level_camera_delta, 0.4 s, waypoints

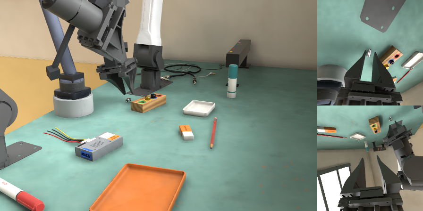R -97 154 794, 61 52 60, -68 -4 73, 36. L -84 281 975, 18 98 -6, 96 -19 -22, 22. Camera 313, 0 32 95, 100 0 0

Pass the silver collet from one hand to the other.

R500500500 L501517499501501500500
